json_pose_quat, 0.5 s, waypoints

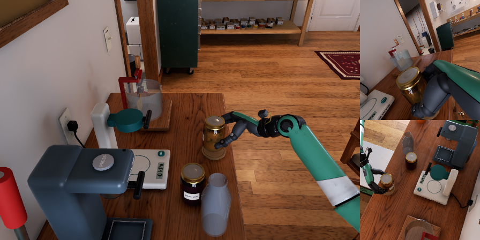R 470 -391 78, 81 15 -57, 18 -98 0, 72, tips 21 11 153, 29 104 154, 6 103 155. Camera 549 368 713, 5 -80 -59, -100 -5 -3
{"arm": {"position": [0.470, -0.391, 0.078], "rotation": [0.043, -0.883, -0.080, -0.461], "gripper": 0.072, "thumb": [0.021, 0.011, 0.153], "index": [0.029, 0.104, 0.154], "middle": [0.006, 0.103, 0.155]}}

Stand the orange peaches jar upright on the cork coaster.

{"arm": {"position": [0.466, -0.394, 0.075], "rotation": [0.042, -0.883, -0.079, -0.461], "gripper": 0.058, "thumb": [0.025, 0.038, 0.150], "index": [0.030, 0.088, 0.153], "middle": [0.006, 0.092, 0.153]}}
